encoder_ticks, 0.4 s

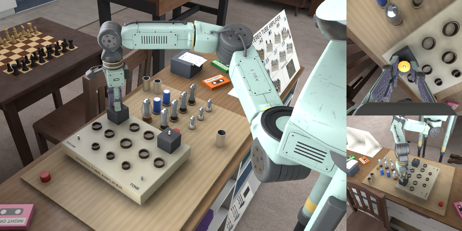R joints 49 111 -93 86 111 -89 165, 784 -49 134, 0 0 -100, -78 63 -1, 25. Torso joints 603. Base. Camera 170 595 785, 40 -67 -62, -84 -54 4
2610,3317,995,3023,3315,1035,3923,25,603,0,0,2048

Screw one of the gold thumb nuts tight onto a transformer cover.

2614,3313,997,3029,3311,1033,3905,36,603,0,0,2048
